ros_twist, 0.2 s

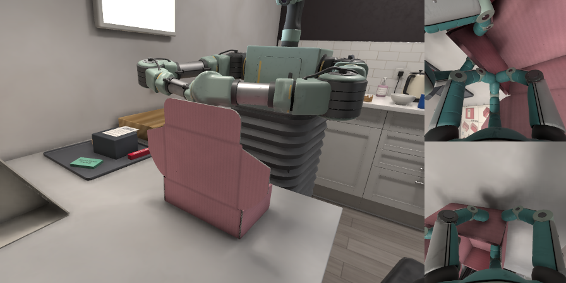R 461 -60 28, 31 11 -94, -83 52 -21, 26, tips 0 -21 133, 18 10 133, -19 11 133. L 532 -49 70, 6 -29 -96, 6 96 -29, 1, tips 0 10 133, 6 -4 131, -6 -5 132. Base. Camera 978 379 381, -76 -56 -34, -61 79 5

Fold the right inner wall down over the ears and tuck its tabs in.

right_twist: {linear: {x: 0.003, y: -0.003, z: -0.005}, angular: {x: 0.00, y: 0.00, z: 0.00}}
right_gripper: {position: 0.026}
right_thumb: {thumb_x: 0.000, thumb_y: 0.000, thumb_z: 0.000}
right_index: {index_x: 0.000, index_y: 0.000, index_z: 0.000}
right_middle: {middle_x: 0.000, middle_y: 0.000, middle_z: 0.000}
left_twist: {linear: {x: 0.000, y: 0.000, z: 0.000}, angular: {x: 0.00, y: 0.00, z: 0.00}}
left_gripper: {position: 0.025}
left_thumb: {thumb_x: 0.000, thumb_y: 0.000, thumb_z: 0.000}
left_index: {index_x: 0.005, index_y: 0.000, index_z: 0.000}
left_middle: {middle_x: -0.007, middle_y: 0.001, middle_z: 0.002}
cmd_vel: {linear: {x: 0.000, y: 0.000}, angular: {z: 0.00}}
